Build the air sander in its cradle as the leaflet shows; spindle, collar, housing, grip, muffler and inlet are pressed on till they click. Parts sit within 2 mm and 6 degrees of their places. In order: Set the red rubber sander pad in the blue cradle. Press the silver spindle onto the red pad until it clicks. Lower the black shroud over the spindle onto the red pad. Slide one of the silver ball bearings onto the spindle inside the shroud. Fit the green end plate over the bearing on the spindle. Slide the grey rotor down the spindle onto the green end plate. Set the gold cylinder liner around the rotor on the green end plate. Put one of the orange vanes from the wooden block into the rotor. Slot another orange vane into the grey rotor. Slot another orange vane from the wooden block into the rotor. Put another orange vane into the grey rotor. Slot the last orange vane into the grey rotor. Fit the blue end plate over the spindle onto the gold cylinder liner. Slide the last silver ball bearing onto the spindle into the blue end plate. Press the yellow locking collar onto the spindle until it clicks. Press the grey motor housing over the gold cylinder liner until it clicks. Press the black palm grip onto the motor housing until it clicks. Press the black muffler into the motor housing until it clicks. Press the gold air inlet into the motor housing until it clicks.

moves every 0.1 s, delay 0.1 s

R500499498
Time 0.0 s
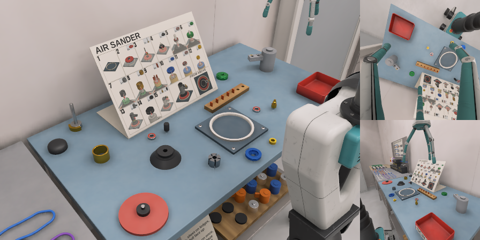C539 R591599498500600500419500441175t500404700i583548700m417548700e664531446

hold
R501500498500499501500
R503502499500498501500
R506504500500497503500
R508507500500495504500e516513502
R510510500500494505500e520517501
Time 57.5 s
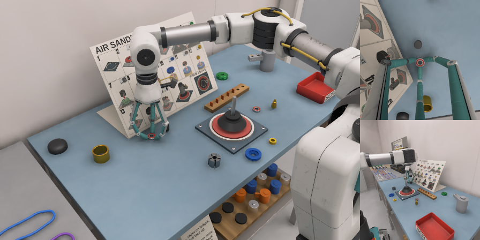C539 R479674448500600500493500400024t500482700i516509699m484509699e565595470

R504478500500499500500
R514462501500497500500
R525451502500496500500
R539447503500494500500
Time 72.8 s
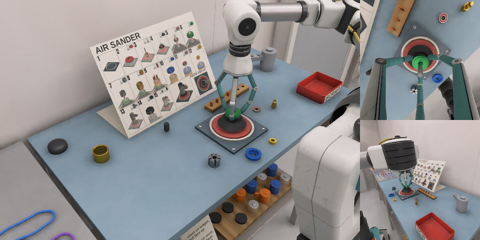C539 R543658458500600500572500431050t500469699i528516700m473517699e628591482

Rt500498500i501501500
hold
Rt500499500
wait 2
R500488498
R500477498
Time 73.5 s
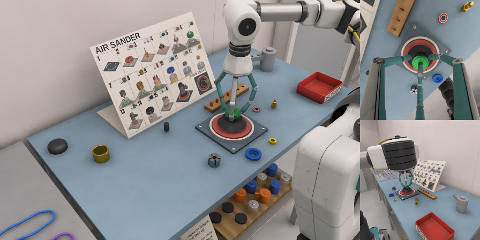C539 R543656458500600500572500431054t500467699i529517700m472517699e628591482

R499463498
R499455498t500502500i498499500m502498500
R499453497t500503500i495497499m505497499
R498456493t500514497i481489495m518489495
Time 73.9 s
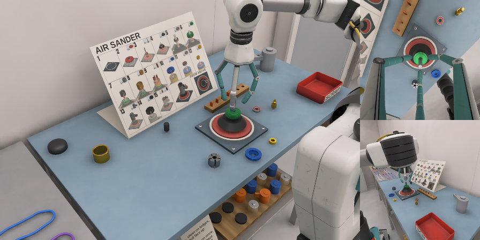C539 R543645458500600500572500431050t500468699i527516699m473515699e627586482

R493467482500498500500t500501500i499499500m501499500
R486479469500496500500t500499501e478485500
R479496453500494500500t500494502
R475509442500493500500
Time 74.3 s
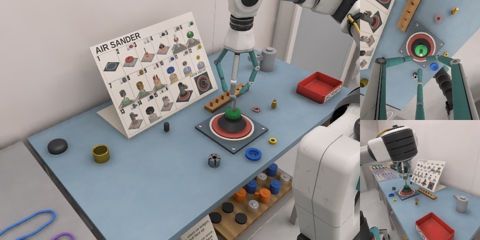C539 R539637450500600500574500433045t500470699i525514699m475514699e620581482

R473521437500492500500
R473530436500492500500m499501500
R474538440500492500500
R477543446500493500500
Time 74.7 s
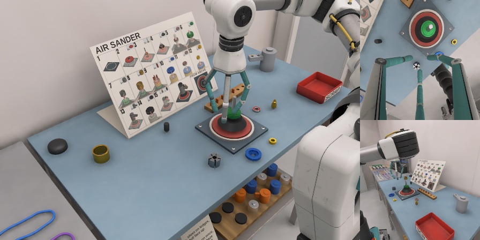C539 R531646431500600501580500440046t500470699i526515699m474515699e602582481

R483543458499494500500
R488539471e475517498
R494531483
R497523491500499501500
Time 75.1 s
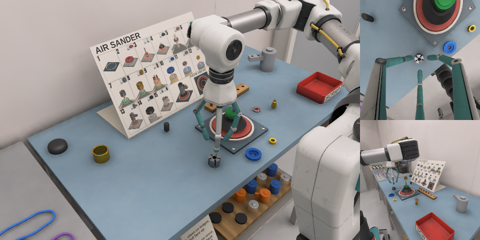C539 R526660419501600500583499444047t500470699i526515699m474515699e591587480

R499515495
R500509497
R500506498
hold
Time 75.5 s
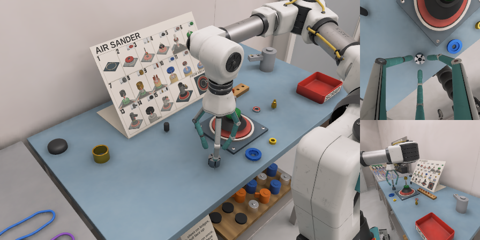C539 R526663419500600500583500444047t500470699i526515699m474515699e590589480

hold
R500500499
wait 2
R499504499
R499510498
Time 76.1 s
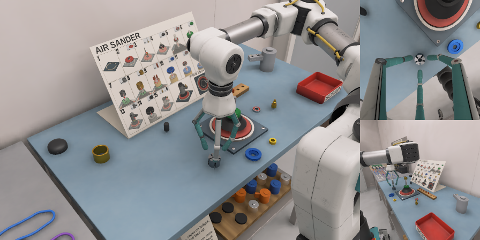C539 R526664419500600500583500444047t500470699i526515699m474515699e590589480

R499514498
R500516498t500503500i498499500m502499500
R500514499t500505500i496498500m504498500
R500511499t500505500
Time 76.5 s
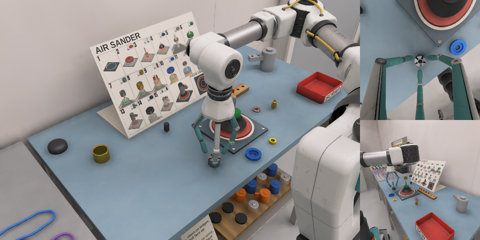C539 R526668419500600500583500444044t500472699i525514699m475515699e589592480

Rt500505500i496498500m504498500
R499503499t500505500i496498500m504498500
Rt500505500i496498500m504498500
R500500498t500501500i496498500m504498500
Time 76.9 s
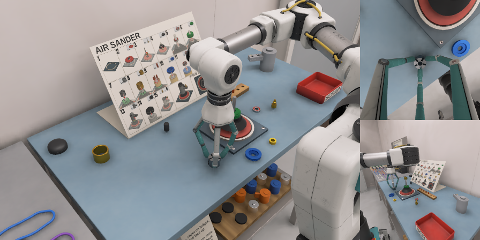C539 R526670419500600500583500444033t500478700i520512699m480512699e589593480

Rt500502499i497498499m502498499
Rt500506498i493496498m506496498
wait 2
R500490499
R501479501
R503463507500502500500t500505499i494496498
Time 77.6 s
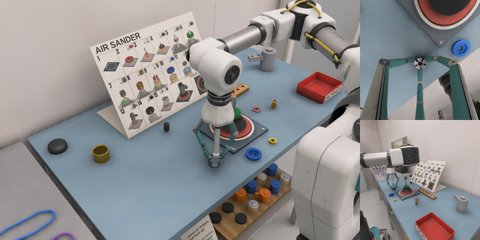C539 R526670419500600500583500444031t500479699i519511699m480511699e590592480

R507451514500503500500
R511445523500505500500
R515443531500506500500e540474502
R518445538500508500500
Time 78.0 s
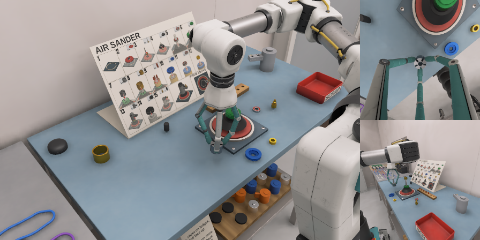C539 R528655424500600500581500441031t500479699i519511699m480511699e598585481

R521448543500509500500
R523453547500510499500
R524458549500510499500
R524465550500511499500
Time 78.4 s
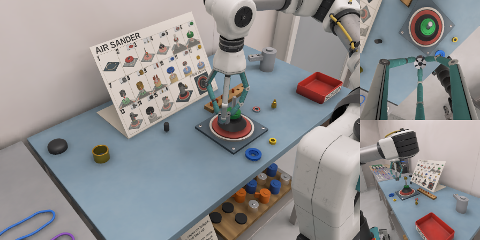C539 R535639438500600499575500433031t500479699i519511699m480511699e613580482

R523472548501510500500
R519484540501509500500
R515494531501507500500
R509502519
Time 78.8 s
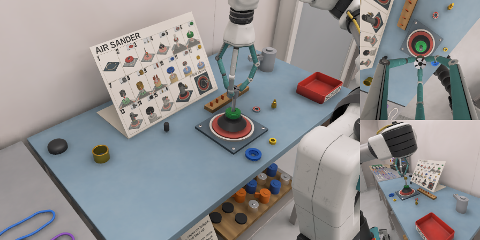C539 R541631454499600499567500426031t500479699i519511699m480511699e624580481

R504507509
R501507503
R500506499
R500504498
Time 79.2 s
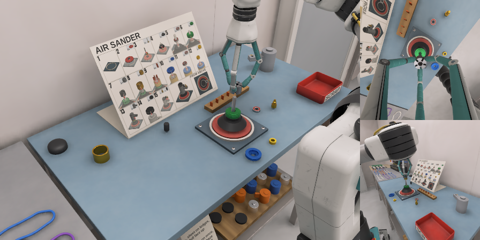C539 R543634458500600500565500424031t500479699i519511699m480511699e626582481

hold
R500501498
hold
hold
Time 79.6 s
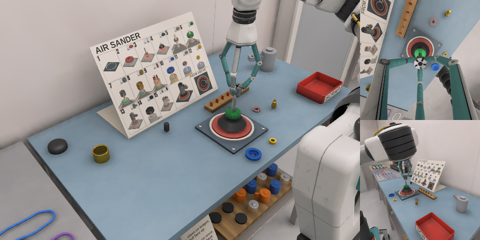C539 R543635458500600500565500424031t500479699i519511699m480511699e626582481

hold
R500503499
R500507499
R500510499
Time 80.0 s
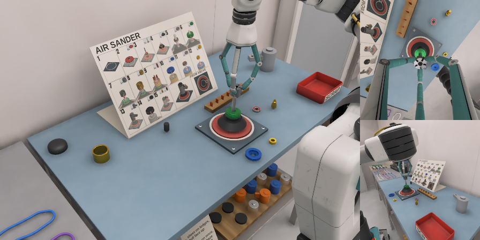C539 R543636458500600500565500424031t500479699i519511699m480511699e626582481

R499511499
R499515499e505505500
R500519499
R500524498i494495498m507497499
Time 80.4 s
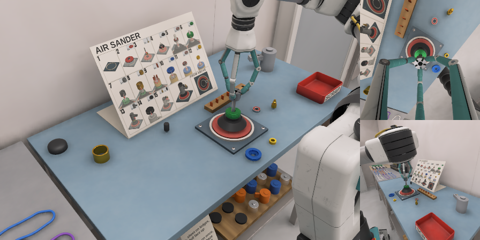C539 R543641458500600500565500424031t500479699i519511699m480511699e627584481

R500526498
R500523498
R500518498
R500513499
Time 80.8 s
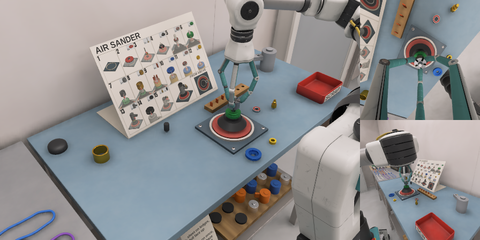C539 R543649458500600500565500424031t500479699i520511699m481512700e627587482

R500509499i493497498m506497498
hold
hold
hold
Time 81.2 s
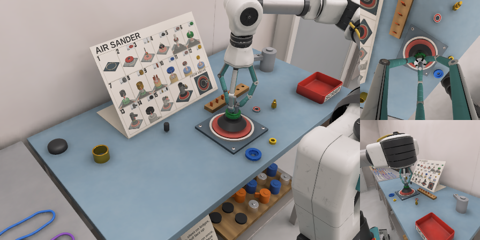C539 R543651458500600500565500424031t500479699i519511699m481512699e628588482

R500500498t500503499i495497498m504497498
Rt500501500i498499500m501499500
Rt500499500i501500500m499500500
Rt500499500i501501500m499501500
Rt500498500i502501500m498501500
Rt500498500i502502500m498502500
Rt500497500i502502500m498502500
Rt500497500m498501500
Ri501500500
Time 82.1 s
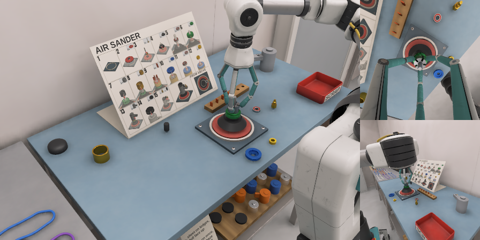C539 R543651458500600500565500424040t500474699i523514699m477514699e628588482

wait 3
R500488498
R500477498
R499466498
R498461498t500497500i502502500m498501500
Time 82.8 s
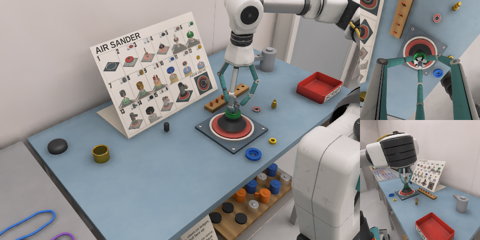C539 R543648458500600500565500424041t500474700i523513699m477514699e627587482

R489465496t500491500i507504500m493504500
R478472492500498499500t500491500i508505500m492504500
R460482486500496499500
R444489481500494500500e443485500
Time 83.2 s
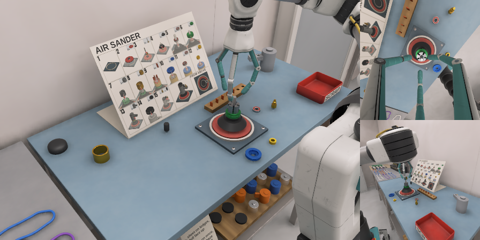C539 R539637457500600500566500425057t500465700i530517700m470518700e620582482

R434495478500493500500
R429499476500493500500
R428504475500493500500
R427507476500493501500
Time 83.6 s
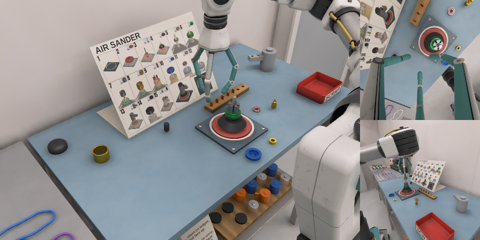C539 R519636450501600499571499430060t500464700i531518700m469518699e597578480

R427508476501492501500
R428509476501492501500
R428511475501492501500
R428514475500493501500
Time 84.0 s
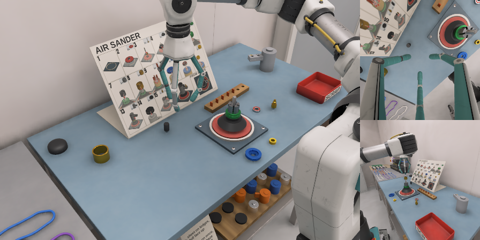C539 R496639442501600500577499436060t500464700i531518699m469518699e574579473

R428515476500493501500
R429517476500493501500
R430519476501493502500
R430521476501493502500
